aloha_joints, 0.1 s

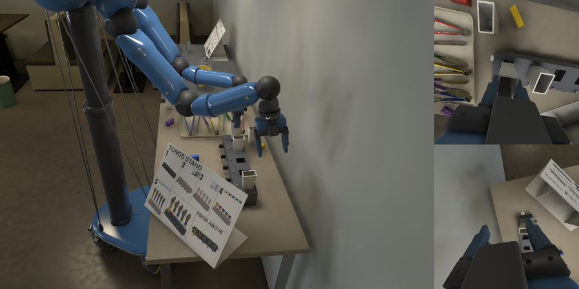R joints 33 43 79 0 -109 57, 592 -550 375, 18 -12 -98, -98 -1 -17, 79. L joints -29 32 62 0 -94 29, 555 -51 176, 0 -1 -100, 0 -100 1, 35. Torso joints 837. Base. Camera 299 -1364 992, 10 81 -58, 99 -10 4
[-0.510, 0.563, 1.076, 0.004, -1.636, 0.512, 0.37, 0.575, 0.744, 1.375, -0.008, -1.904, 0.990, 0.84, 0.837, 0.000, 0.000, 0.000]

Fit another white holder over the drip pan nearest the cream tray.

[-0.507, 0.571, 1.040, 0.000, -1.611, 0.519, 0.00, 0.575, 0.744, 1.376, -0.009, -1.904, 0.991, 0.84, 0.837, 0.000, 0.000, 0.000]
